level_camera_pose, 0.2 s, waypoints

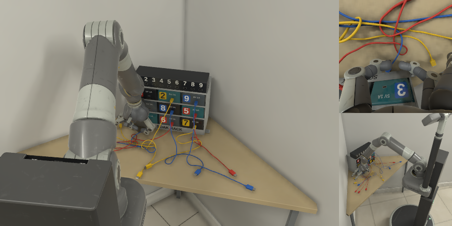R -143 934 1156, 4 98 19, -91 -4 42, 15, tips 0 -20 158, 30 124 157, 0 18 160, -30 125 157. Base. Camera 955, 0 59 81, 100 1 0
R464734539504598519409496542015t500500500i500500500m500500500r500500500 B500500500

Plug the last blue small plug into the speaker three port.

R464736539504598519409496542015
